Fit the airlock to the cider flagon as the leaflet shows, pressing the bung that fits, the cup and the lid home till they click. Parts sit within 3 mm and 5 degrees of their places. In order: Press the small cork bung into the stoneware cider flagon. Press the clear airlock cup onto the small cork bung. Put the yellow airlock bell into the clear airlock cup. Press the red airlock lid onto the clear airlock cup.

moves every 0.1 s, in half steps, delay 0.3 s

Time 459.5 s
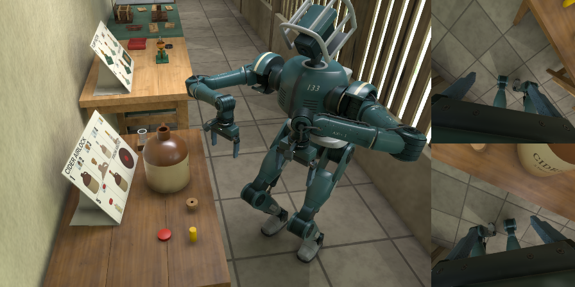C536 R505711529499600499429500571110e475672596 L562690465500600501429500570110e634645448

hold
R500500516
R500500538
R500500561
R499500580
R500500577
R500500561
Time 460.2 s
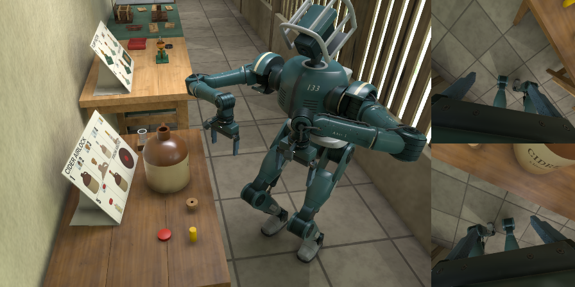C536 R505711537499600499429500571110e474671604 L562690465500600501429500570110e634645448

R500500538
hold
hold
hold
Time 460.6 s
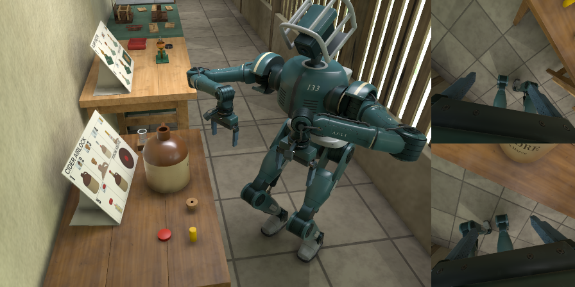C536 R505711550499600499429500571110e475670618 L562690465500600501429500570110e634645448

hold
B501499499
B507496491
B517490476
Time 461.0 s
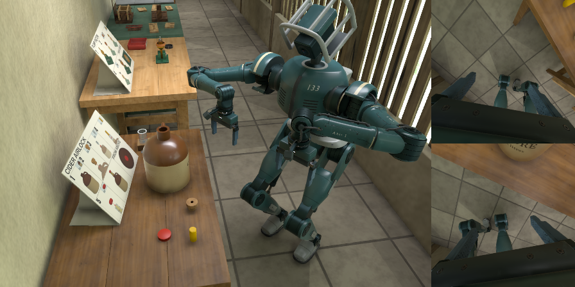C536 R505711550499600499429500571110e475670618 L562690465500600501429500570110e634645448

B528483460
B538476448
B544471438
B549467431
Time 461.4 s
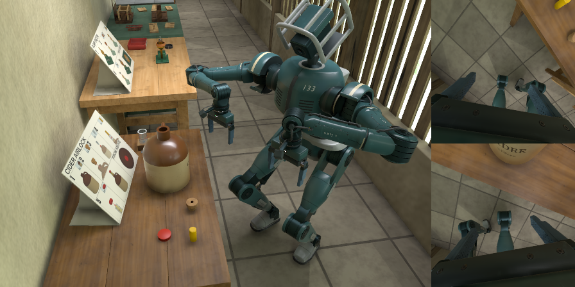C536 R496711555499600499434500575110e470670624 L547690466500600501434500575110e618645445

B550467429
B548468431
B544471437
B539474445
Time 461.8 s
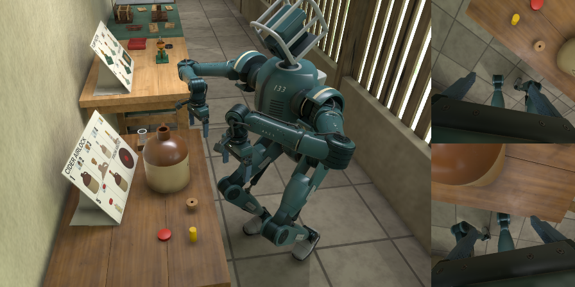C536 R470711572499600500451500587110e459670645 L502690475501600500450500587110e567645440

B529481459
B519488472
B508495488
hold
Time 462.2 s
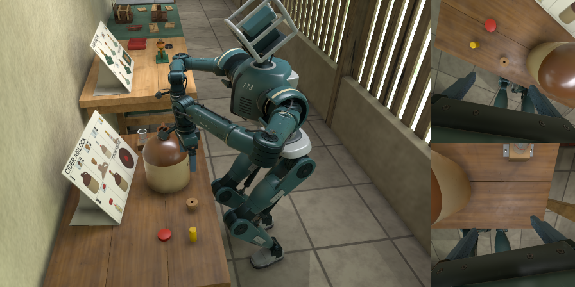C536 R451711590499600500466500594110e452670664 L466690489501600500465500594110e525645444

hold
hold
hold
hold
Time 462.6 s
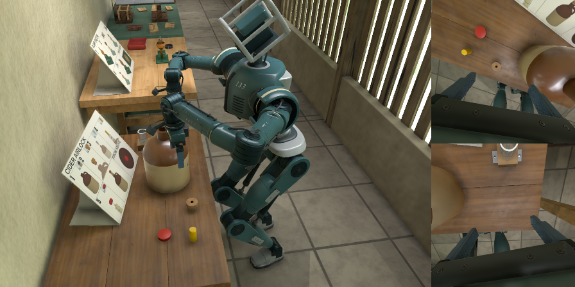C536 R450711593499600500468500595110e452670667 L463690491501600500467500594110e520645445

hold
R474498500500500500462 L509524495500500500466
R446496502 L521550491
R423494502 L530572484
R408494504 L536584481
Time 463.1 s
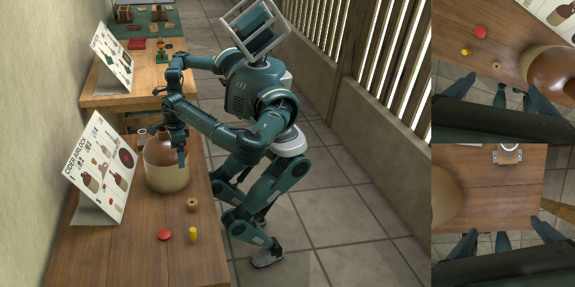C536 R447711593499600500468500595108e452670667 L464692491501600500467500594110e521646444

R400498503500500500500 L536594487
R398502504 L530596496
R403516506500500500500 L523598507e509532495
R413532506 L514594514e494526502
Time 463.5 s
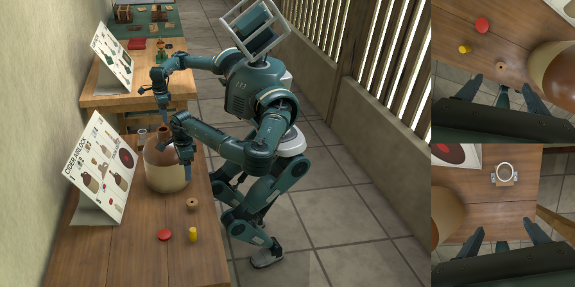C536 R428710594500600500468500595072e450670664 L471710487501600500467500594076e529654440

R438542503 L506578518
R466542502 L503556513500500503500
R486526501 L499528506
R497510500
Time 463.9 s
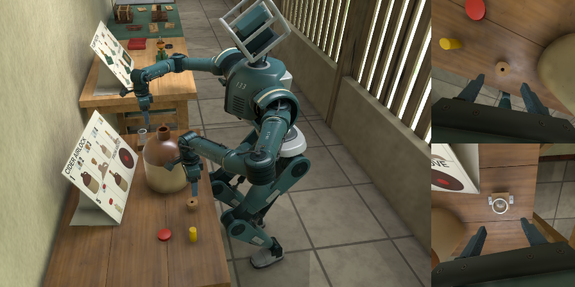C536 R410715595501600500468500595072e448672659 L474730490501600500467500594076e528661440

L500500500
hold
hold
hold
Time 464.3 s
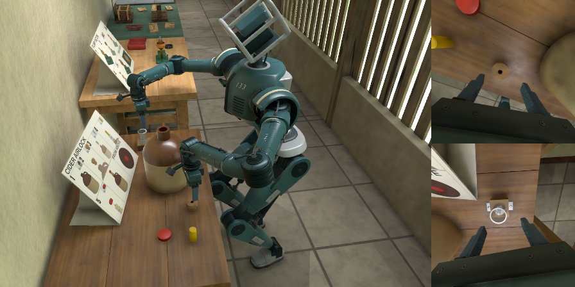C536 R408719595500600500468500595072e447673659 L474734491499600500467500594076e528663441

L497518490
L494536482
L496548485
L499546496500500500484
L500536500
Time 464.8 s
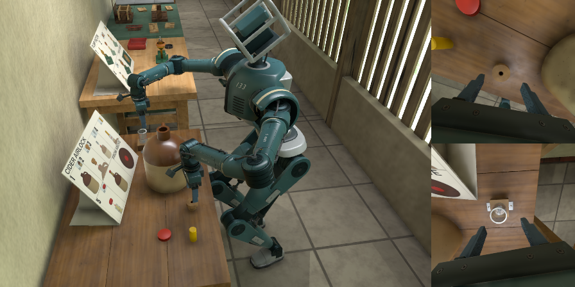C536 R408719595500600500468500595072e448673659 L474738489500600500467500594076e528664440

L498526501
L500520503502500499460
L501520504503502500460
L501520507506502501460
